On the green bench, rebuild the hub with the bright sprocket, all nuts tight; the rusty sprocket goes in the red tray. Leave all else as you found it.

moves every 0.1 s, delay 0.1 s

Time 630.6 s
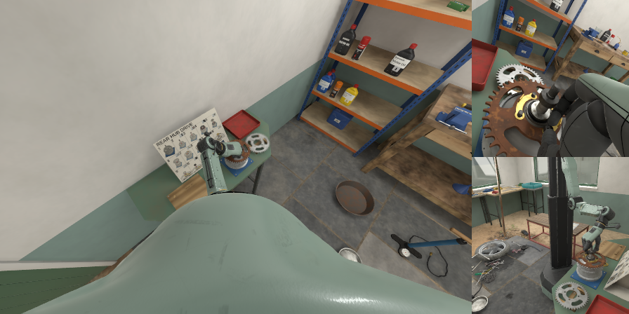C558 R500707383504599516595492529001t523541629i524569631m508553577r487551568e493658278 E497558

hold
R500500500t500505498i501496498
R500499500500503500500t499500500i500499500
R499498500500518500500t500499500i500501500
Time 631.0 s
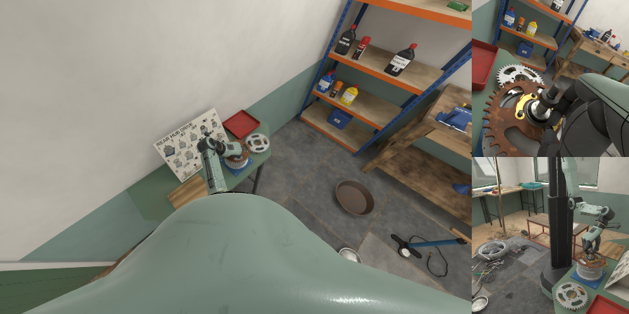C558 R500707383504599516596492527001t523541629i524569631m508553576r487551568e493657279 E497558

R498497500500533500500
R498498501500537500500t500498500i500502500
R498499502499534500500t500497500i500503500m500500502r500499502
R498500502499532500500t500498500i500503500m500499506r500498505
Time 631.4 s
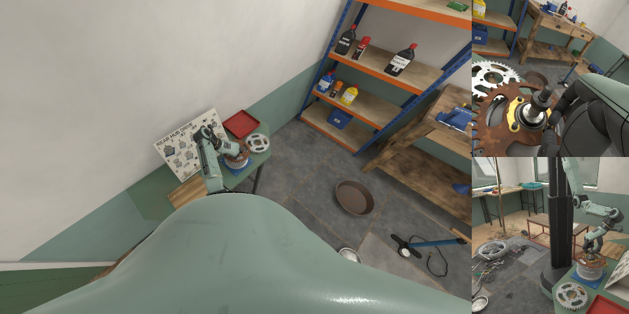C558 R500707383511599512597492477004t523539629i524571631m508553577r487551568e487648296 E497558

R499499501500528500500m500498508r500499506
R500499500500521500500t499501500m500499508r500499507
R500500500499516501500m500500506r500499506
R499501501499515501500m500501504r500499505
